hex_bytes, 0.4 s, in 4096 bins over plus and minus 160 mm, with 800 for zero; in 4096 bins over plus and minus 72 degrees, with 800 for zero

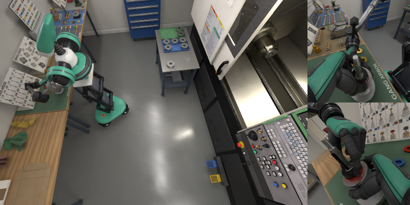R -1192 1285 808, 42 37 -83, -89 0 -45, 70, tips 15 6 124, 21 90 126, 4 91 125, -13 91 122, -27 88 110. L -1193 1237 814, 49 87 4, 10 -1 -100, 28, tips 16 -16 124, 15 -75 125, 7 -45 63, -10 -42 57, -22 -41 51. Base. Camera 1361, -2 90 43, 100 2 0

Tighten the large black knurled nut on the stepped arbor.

8008008008008008006E280080080080080080080080080080080080080080080081A7FA7F36AE80EA57DB3800800800800800800800800800800800800800800800800800800
